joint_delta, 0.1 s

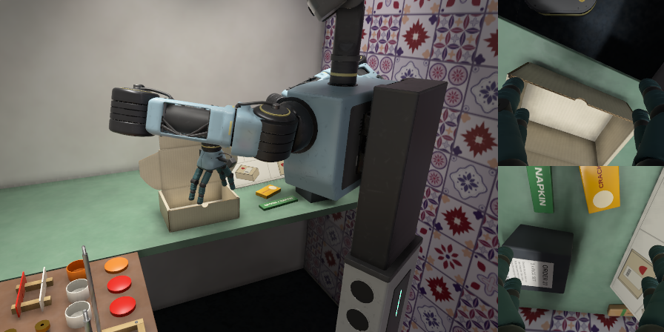R joints 111 54 -124 124 88 -84 78, 377 -251 136, -5 -25 -97, 98 -20 0, 112, tips 19 -74 127, 19 74 126, -19 74 126, -19 -74 126. L joints 101 42 -111 122 90 -74 -12, 378 119 135, 0 0 -100, 0 100 0, 112, tips 19 66 131, 19 -66 132, -19 -66 131, -19 67 131. Torso joints 717. Base. Camera -352 768 607, 62 -69 -37, -74 -67 1

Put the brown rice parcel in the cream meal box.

R527549500495505475445500t500500500i500500500m500499500r500500500 L500499500501500500502499i500500500m500500500r500500500 B500500500
